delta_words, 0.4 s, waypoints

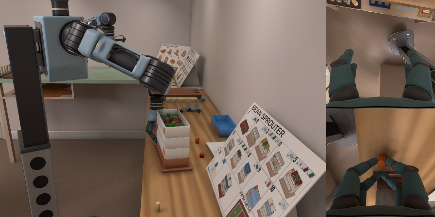R -19 514 1090, 3 99 -14, 98 0 19, 14, tips 19 -13 131, 19 17 131, -19 7 131, -19 -6 131. L -291 241 1518, 0 100 0, 16 0 -99, 112, tips 19 66 131, 19 -66 131, -19 -66 131, -19 66 131. Base. Camera 543, 0 32 95, 100 -1 0

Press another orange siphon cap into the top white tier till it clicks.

R up 49 close 14t500508497i500488495m500487494r500513494 L right 0 tipaway 0i500500500m500500500 B500500500
